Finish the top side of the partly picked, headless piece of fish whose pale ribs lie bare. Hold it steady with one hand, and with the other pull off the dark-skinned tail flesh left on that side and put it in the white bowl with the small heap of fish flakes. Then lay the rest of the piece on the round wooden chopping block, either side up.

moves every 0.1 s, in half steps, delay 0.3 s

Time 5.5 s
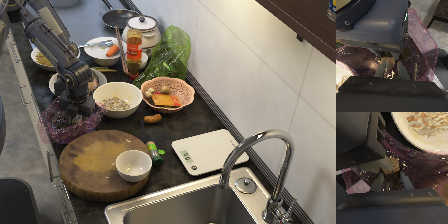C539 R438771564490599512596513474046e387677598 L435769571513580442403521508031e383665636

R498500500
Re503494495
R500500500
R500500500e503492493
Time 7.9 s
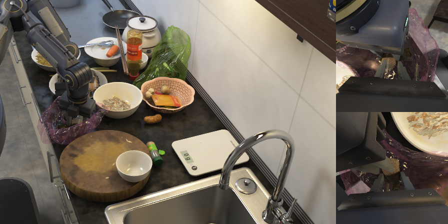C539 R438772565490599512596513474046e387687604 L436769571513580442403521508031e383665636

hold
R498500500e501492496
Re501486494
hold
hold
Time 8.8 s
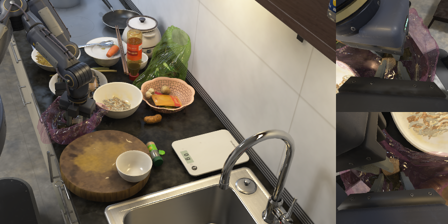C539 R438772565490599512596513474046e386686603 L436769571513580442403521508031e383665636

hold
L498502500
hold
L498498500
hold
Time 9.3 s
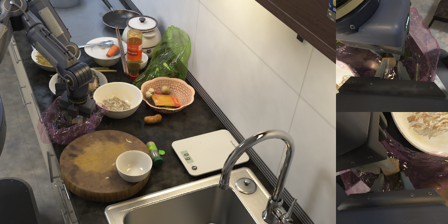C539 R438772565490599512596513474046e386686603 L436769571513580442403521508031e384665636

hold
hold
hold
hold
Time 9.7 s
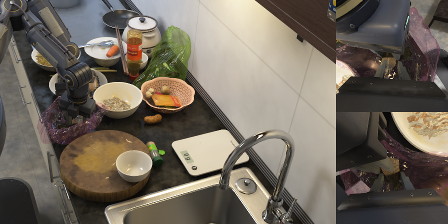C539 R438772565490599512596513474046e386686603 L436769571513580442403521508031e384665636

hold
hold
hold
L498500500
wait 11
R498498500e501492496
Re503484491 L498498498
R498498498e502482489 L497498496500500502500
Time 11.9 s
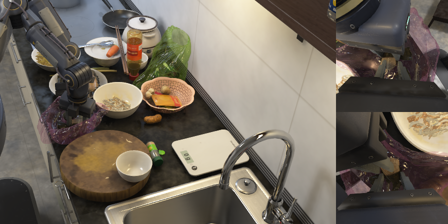C539 R438772565490599512596513474046e387683602 L436769571512580442402520508031e384665635

R498500498 L497500496500500502500
L498500498
hold
L498500500
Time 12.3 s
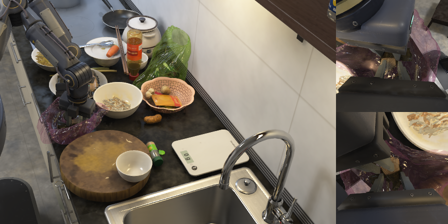C539 R438772564490599511596513474046e387680600 L436770570510580441402517507031e384666635

L498500500
hold
hold
hold
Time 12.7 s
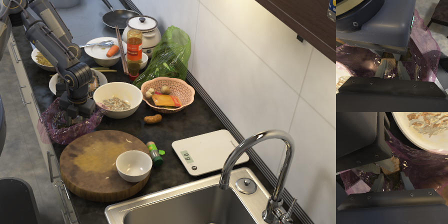C539 R438772564490599511596513474046e387680600 L436770570510580441402517507031e385666634

hold
hold
L498500498
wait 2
L500500500
hold
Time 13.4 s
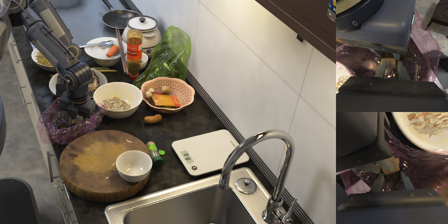C539 R438772564490599511596513474046e387680600 L436770570510580441402517507031e385666634

L498498500
hold
hold
hold
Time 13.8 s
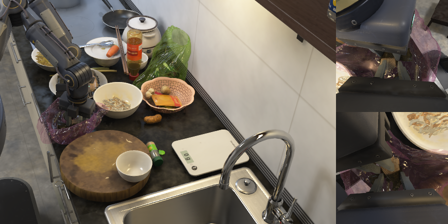C539 R438772564490599511596513474046e387680600 L436770570510580441402517507031e385666634

hold
hold
hold
L500500500
hold
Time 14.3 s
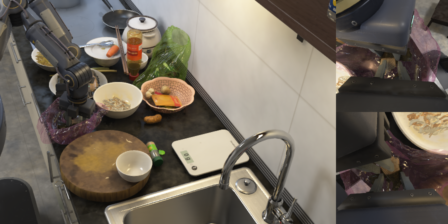C539 R438772564490599511596513474046e387680600 L436770570510580441402517507031e385666635

hold
hold
hold
hold
hold
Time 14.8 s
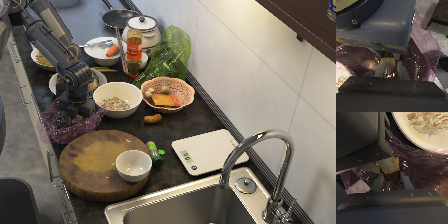C539 R438772564490599511596513474046e387680600 L436770570510580441402517507031e385666635

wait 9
Re501508504
R498500500
hold
hold
R498500500500500500493
hold
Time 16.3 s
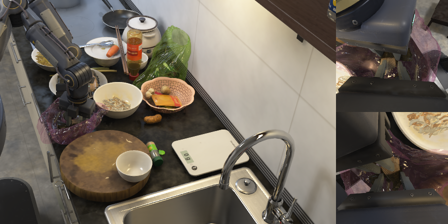C539 R438772564490599511596513474046e387681601 L436770570510580441402517507031e385666635

hold
hold
hold
hold
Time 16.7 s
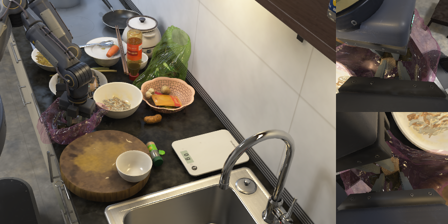C539 R438772564490599511596513474041e387681601 L436770570509580441402517507031e385666634

hold
hold
hold
R498500498e503486491
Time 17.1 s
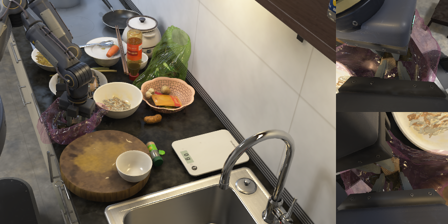C539 R438772564490599511596513474040e387681601 L436770570510580441402517507031e385666634

R496500499e504478487
Re502480488
R496498501e502482488
R498496500e502482488
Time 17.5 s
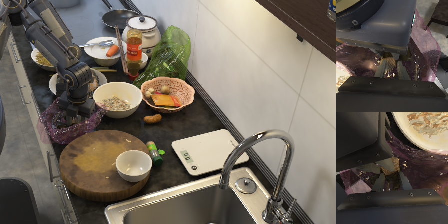C539 R438772564490599511596513474040e387680600 L436770570510580441402517507031e385666634

R498494498e502482488
R500492498e502482488
R500488498e500486490
R499486496
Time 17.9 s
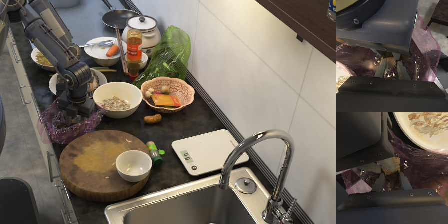C539 R438771564490599511596513474040e387676597 L436770570510580441402517507031e385666635

R497484494
R497484492
R499486492
R499490494
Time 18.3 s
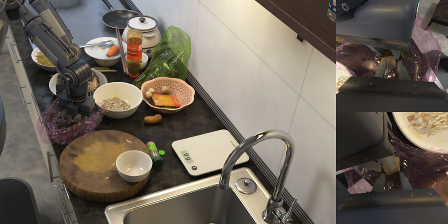C539 R438769564490599511596513474040e387673595 L436770570510580441402517507031e385666635

R499494496
hold
hold
hold
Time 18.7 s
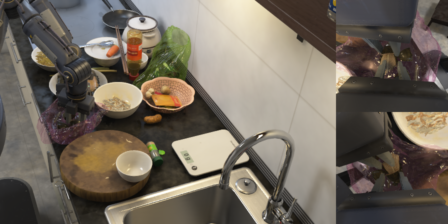C539 R438767562490599511596513474040e387671594 L436770570510580441402517507031e385666634

R499476494500502498500
R502452489502506498500
R506434487502510498500
R512426486502512498500
R522428496503518493500
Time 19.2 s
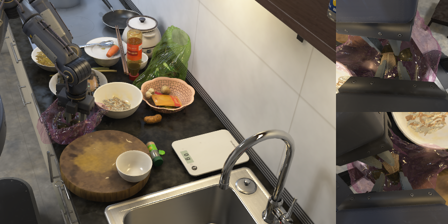C539 R438765562490599511596512473040e386670594 L436770570510580441402517507031e385666634

R532438511503526491500
R541456528505532491500e492508511
R547476539504532489500e499516516
R548492545504534489500e499504504
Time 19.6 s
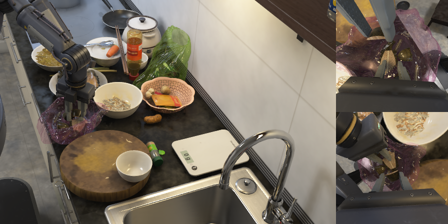C539 R441751559494599514593510465040e382664590 L436770570510580441402517507031e385666635

R548496549504534489500e496502503
R548498549506534489500
R548498549506534487500e500512510
R546500547504532489500e499506506
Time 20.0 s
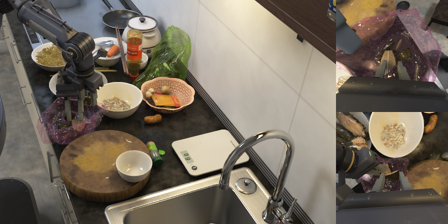C539 R451744567505599516583505444040e380665592 L436770570510580441402517507031e385666634

R548498547504534489500e502512510
R546506545504534489500e504514510
R544516548506534487500e504516512
R537532543504530489500e508514509
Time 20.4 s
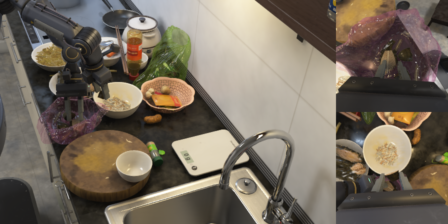C539 R461744577517597517566502425040e380667594 L436770570510580441402517507031e385666634

R528546536505526491500e508522513
R519558529505522491500e508526515
R510562525503518493500e512520510
R505554517501512496500e513516508
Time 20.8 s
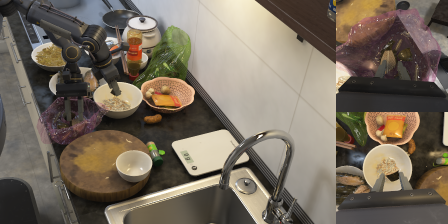C539 R470747586527595515549500413040e381670596 L436770570510580441402517507031e385666634

R504546512501508496500e510520511
R501534506e508518509
R498524502500502500514
R498510498
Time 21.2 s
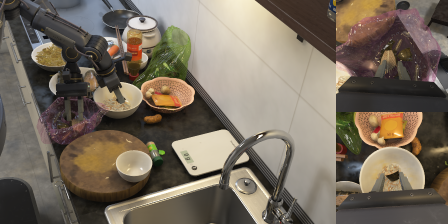C539 R474761593534593512534500406040e383675598 L436770570510580441402517507031e385666634

hold
hold
hold
hold
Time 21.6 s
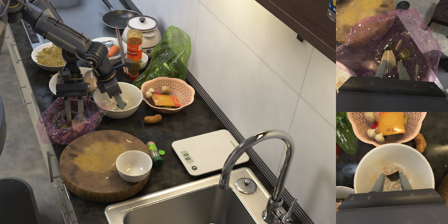C539 R475767594534593512532500405043e385677599 L436770570510580441402517507031e385666634

hold
hold
hold
hold
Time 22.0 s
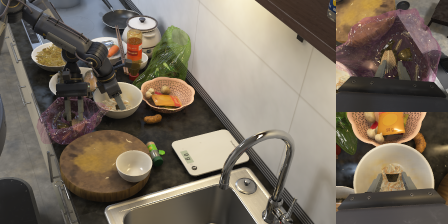C539 R474767593534593512532500405054e385677599 L436770570510580441402517507031e385666634

hold
hold
hold
hold
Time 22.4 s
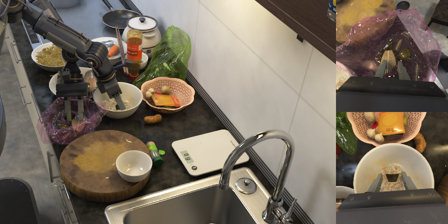C539 R475767593534593512532500405054e385677599 L436770570510580441402517507031e385666634

hold
hold
hold
hold
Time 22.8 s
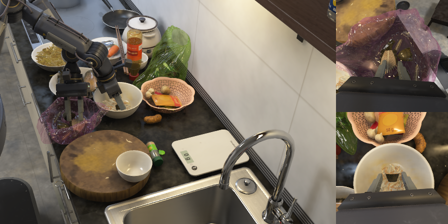C539 R475767593534593512532500405054e385677599 L436770570510580441402517507031e385666634

hold
hold
hold
hold
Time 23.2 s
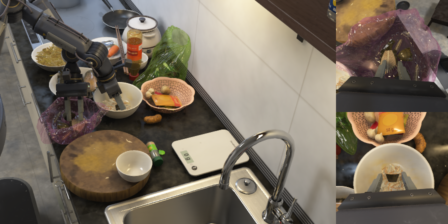C539 R475767593534593512532500405054e385677599 L436770570510580441402517507031e385666634

hold
hold
hold
hold
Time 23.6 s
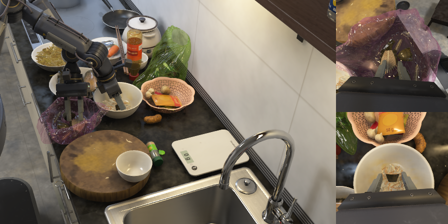C539 R475767593534593512532500405054e385677599 L436770570510580441402517507031e385666634

hold
hold
hold
hold
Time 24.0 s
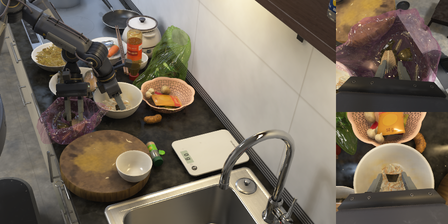C539 R475767593534593512532500405054e385677599 L436770570510580441402517507031e385666634

hold
hold
hold
hold
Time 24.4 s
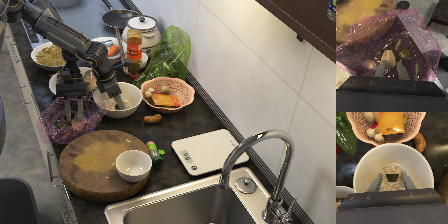C539 R475767593534593512532500405054e385677599 L436770570510580441402517507031e385666634

hold
hold
R495474497
R491448495
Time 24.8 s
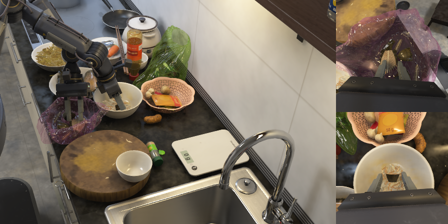C539 R475767593534593512532500405054e385677599 L436770570510580441402517507031e385666634

R487420492
R482404489
R479396483502500498500
R477400473501498496500
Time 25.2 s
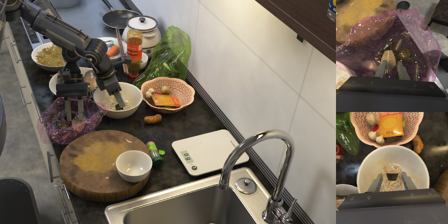C539 R474761593534593512532500405054e383675599 L436770570510580441402517507031e385666634

R470414450505494491500
R464430429506490489500
R458448416508490485500
R457460408509488482500
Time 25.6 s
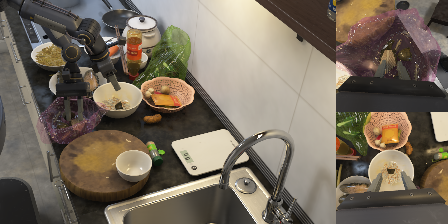C539 R470741589536592513533500405054e374665594 L436770570510580441402517507031e385666635

R456468406509488482500
R456468404508488485500
R454468404508488485500e463454407
R452470404508488485500e464464413 L498498500
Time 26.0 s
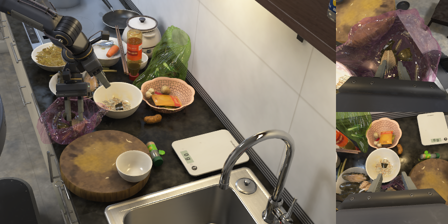C539 R463730575543588520539502408054e364651579 L436770570510580441402517507031e385666635

R452474406508490485500e467474424 L496490503
R452476404508490485500e472484438 L495482505502500502510
R450474405506490485500e480490453 L498484502511500506500
R450474407506490487500e492492465 L504494497520500511519
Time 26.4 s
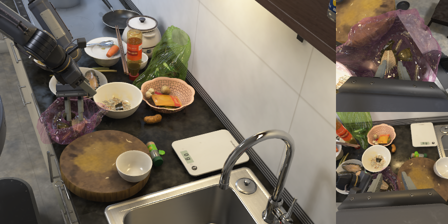C539 R452722552552579531548503413054e356640559 L436770570510580441402517507031e385666635

R450474403508490487500e506492465 L507498493527502514500
R452476404508490487500e517494465 L509502492527502514527
R455474410506490487500e522494462 L509500494527502514500
R459476422504492489500e524492462 L507500495526500512506
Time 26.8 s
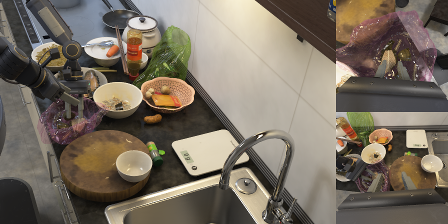C539 R442717532558571540555502417054e351637547 L436768570506585447401512508033e383663628

R467480436503494491500e521494468 L507498495524500510500
R477486457501496494500 L503498495518502509500
R489492482
R495494495 L498498502502500502500
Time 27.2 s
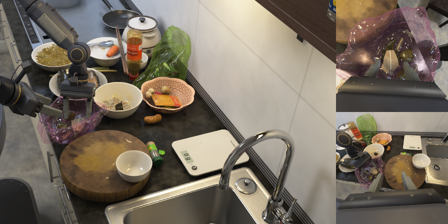C539 R433713514561563548561501421054e355636539 L438768569496594465401500510066e383664612

L498500502
hold
hold
hold
